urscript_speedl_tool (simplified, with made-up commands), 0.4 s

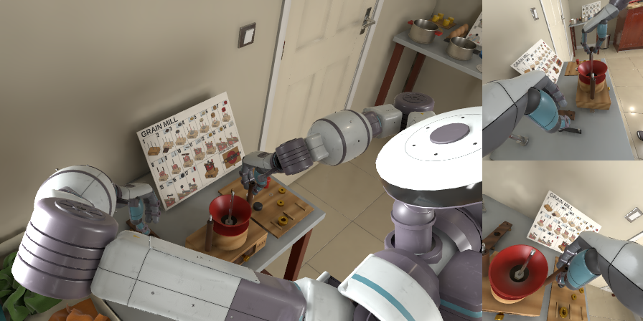R 141 994 1038, 0 100 6, -55 -5 83, 8, tips 22 44 153, 33 73 154, 9 71 155. L -151 988 856, 29 95 -8, -27 0 -96, 24, tips 21 -35 153, 30 -80 155, 6 -80 154. Base. Camera 1992, 7 65 76, 99 -11 0

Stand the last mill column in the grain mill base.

right: speedl(in_tool([0.002, -0.007, 0.103, 0.00, 0.00, 0.00]), a=5)
right: rq_move(255)
right: set_thumb([0.000, 0.001, 0.000])
right: set_index([0.000, 0.000, 0.000])
right: set_middle([0.000, 0.000, 0.000])
left: speedl(in_tool([0.000, 0.000, 0.000, 0.00, 0.00, 0.00]), a=5)
left: rq_move(202)
left: set_thumb([0.000, 0.000, 0.000])
left: set_index([0.000, 0.000, 0.000])
left: set_middle([0.000, 0.000, 0.000])
set_base([0.000, 0.000, 0.000])
